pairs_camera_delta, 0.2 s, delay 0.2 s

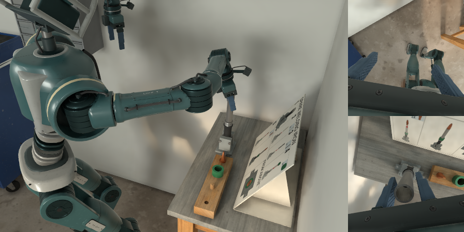R 224 -46 1248, 29 77 57, 10 57 -82, 39. L -240 -312 1337, 1 82 57, 48 49 -73, 110. Base. Camera 894, -1 -82 -57

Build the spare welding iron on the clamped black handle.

R: position x=-6 y=-9 z=-8 rotation rx=+0.0 ry=+0.0 rz=+0.0 grip=+25 | L: position x=+0 y=+0 z=+0 | base forward=+0 left=+0 turn_left=+0.0
